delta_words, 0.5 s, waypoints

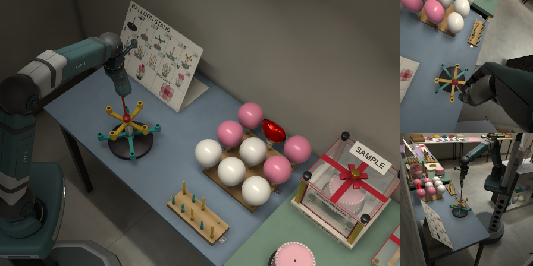R -263 1257 1087, -25 80 55, 34 60 -72, 2, tips 13 35 124, 16 58 125, 6 45 63. Base. Camera 1597, 1 82 58, 100 -1 0

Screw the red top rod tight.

R left 3 near 1 cw 43 close 2t509516495i502488495 B500500500
